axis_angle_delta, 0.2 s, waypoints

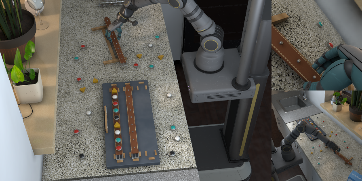R 509 -219 32, 0 0 -100, 98 19 0, 25, tips 13 20 104, 17 58 105, 3 58 105. Base. Camera 526 1553 1481, -5 -69 -72, -100 9 -3

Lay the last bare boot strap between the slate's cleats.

position: -1.0 5.3 1.3; rotation: -0.41 -0.70 -0.59 0.5; gripper: 1.0; thumb: 0.1 1.3 -0.3; index: 0.0 -0.9 -0.2; middle: 0.0 -0.5 -0.1
base: 0.1 0.0 0.1
